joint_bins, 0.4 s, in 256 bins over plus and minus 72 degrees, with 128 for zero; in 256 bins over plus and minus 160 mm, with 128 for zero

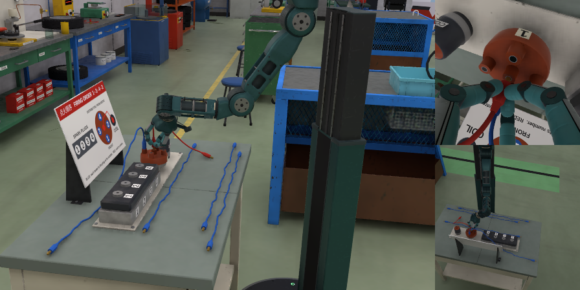R joints 9 27 68 -54 -98 -53, 543 -214 973, 29 -41 -86, 68 73 -12, 7, tips 0 -16 151, 4 2 146, -13 7 151. Torso joints 831. Base. Camera 798 1685 1659, -24 -91 -34, -97 25 3

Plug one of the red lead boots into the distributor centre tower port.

128 129 122 128 131 132 6 128 128 128 128 128 129 128 128 128 128 128 128 128
